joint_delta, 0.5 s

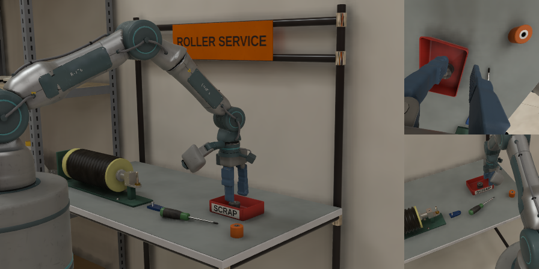R joints 35 60 75 0 44 -104, 576 -387 77, 1 0 -100, -93 36 -1, 48. Torso joints 353. Base. Camera -959 -972 573, 90 40 -18, 40 -92 -2

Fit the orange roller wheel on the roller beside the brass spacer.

R599450643493410401500 B500500500
